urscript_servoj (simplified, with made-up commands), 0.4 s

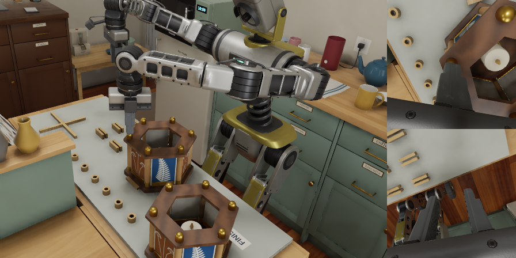R joints 120 76 -98 110 -76 107 45, 363 -364 232, 0 0 -100, -18 -98 0, 34. L joints 102 -1 -96 54 -77 92 -65, 523 -29 177, 1 -1 -100, -87 50 -1, 0. Torso joints 415. Base. Camera 1009 726 735, -60 -61 -52, -75 66 8
right: servoj([2.0914, 1.3343, -1.7113, 1.9214, -1.3258, 1.8680, 0.7927])
right: rq_move(177)
left: servoj([1.7812, -0.0220, -1.6731, 0.9379, -1.3374, 1.6010, -1.1420])
left: rq_move(255)
set_torso([0.415])
set_base([0.000, 0.000, 0.0000])

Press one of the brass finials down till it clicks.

right: servoj([2.0882, 1.3278, -1.7133, 1.9105, -1.3267, 1.8664, 0.7880])
left: servoj([1.7516, -0.0272, -1.6883, 0.9319, -1.3492, 1.5808, -1.1465])
set_torso([0.414])
set_base([0.000, 0.000, -0.0001])
